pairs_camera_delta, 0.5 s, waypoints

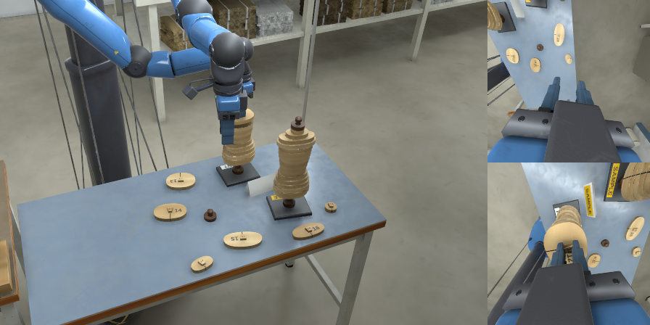R -13 -169 1670, -3 79 61, 40 57 -72, 17. L -41 -68 1222, -3 79 62, 12 61 -78, 34. Base. Camera 1166, 3 -79 -62

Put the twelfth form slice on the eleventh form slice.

R: position x=+1 y=+9 z=+8 grip=-17 | L: position x=+0 y=+0 z=+0 | base forward=+0 left=+0 turn_left=+0.0
